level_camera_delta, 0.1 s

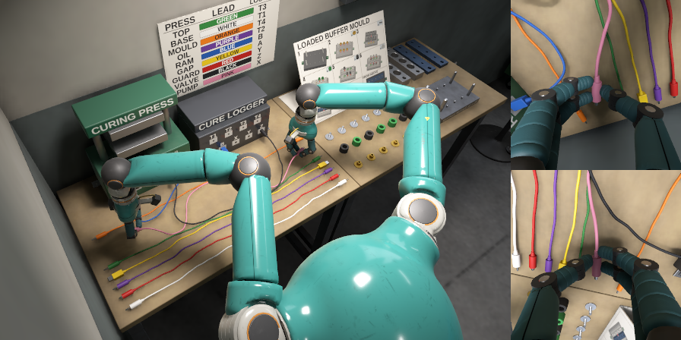R 185 956 843, 2 100 1, -81 1 59, 5, tips 0 -11 145, 12 10 147, -12 12 147. L -283 957 549, -3 100 -2, 16 -2 -99, 7, tips 0 13 144, 12 -11 146, -12 -10 146. Base. Camera 1025, 4 78 62, 100 -5 0

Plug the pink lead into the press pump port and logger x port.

R479498502500482501495t500523488i500482491m500481491 L518497526501516500493t500480490i500517492m500517492 B500500500
